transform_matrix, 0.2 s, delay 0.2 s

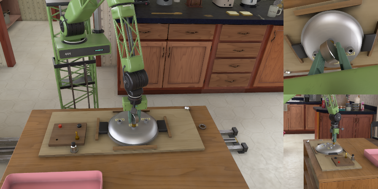R 836 147 101, 0 0 -100, -17 -99 0, 31. Base. Camera 1705 -204 889, -76 34 -55, 38 93 4
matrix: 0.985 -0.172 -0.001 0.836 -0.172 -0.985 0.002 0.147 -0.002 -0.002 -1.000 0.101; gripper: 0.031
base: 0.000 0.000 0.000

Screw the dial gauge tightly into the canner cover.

matrix: 0.896 -0.444 -0.001 0.835 -0.444 -0.896 0.001 0.147 -0.001 0.000 -1.000 0.098; gripper: 0.000
